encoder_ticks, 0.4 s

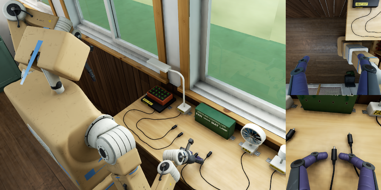R joints -13 29 -18 113 -1 -51 123, 397 -299 7, 69 2 -73, 3 -100 0, 25, tips 0 -21 130, 0 20 131. L joints -16 141 24 134 -52 32 -106, 278 342 296, 0 0 -100, 0 -100 0, 126, tips 0 75 146, 0 -74 147. Torso joints 651. Base. Camera -181 -715 1058, 46 59 -66, 71 -69 -13
1900,2376,1845,3331,2033,1471,3450,25,0,-21,130,0,20,131,1865,3649,2318,3571,1456,2410,838,126,0,75,146,0,-74,147,651,0,0,2048

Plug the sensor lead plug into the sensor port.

1901,2371,1841,3314,2041,1484,3442,22,0,-18,130,0,18,131,1865,3649,2318,3571,1457,2411,838,126,0,75,146,0,-74,147,651,0,0,2048
